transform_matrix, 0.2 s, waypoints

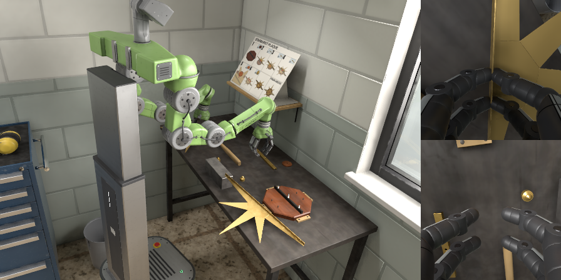R 523 -271 980, 0 0 -100, -94 35 0, 24, tips 18 -20 146, 18 20 146, -18 20 146, -18 -20 147. L 499 193 907, -12 9 -99, -58 80 14, 0, tips 18 6 145, 18 -5 146, -18 -5 146, -18 5 146. Base. Camera -677 -1230 1864, 59 65 -48, 76 -65 5
right matrix: -0.346 -0.938 -0.001 0.523 -0.938 0.346 0.001 -0.271 -0.001 0.002 -1.000 0.980; gripper: 0.024; thumb: 0.018 -0.020 0.146; index: 0.018 0.020 0.146; middle: -0.018 0.020 0.146; ring: -0.018 -0.020 0.147
left matrix: -0.809 -0.576 -0.119 0.499 -0.587 0.805 0.091 0.193 0.043 0.144 -0.989 0.907; gripper: 0.000; thumb: 0.018 0.006 0.145; index: 0.018 -0.005 0.146; middle: -0.018 -0.005 0.146; ring: -0.018 0.005 0.146
base: 0.000 0.000 0.000

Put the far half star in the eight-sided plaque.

right matrix: -0.345 -0.939 -0.001 0.523 -0.939 0.345 0.003 -0.271 -0.003 0.002 -1.000 0.980; ring: -0.018 -0.020 0.146
left matrix: -0.909 -0.404 -0.105 0.498 -0.414 0.904 0.108 0.173 0.051 0.142 -0.989 0.911; thumb: 0.019 -0.025 0.123; index: 0.018 0.039 0.109; middle: -0.018 0.038 0.109; ring: -0.018 -0.039 0.108
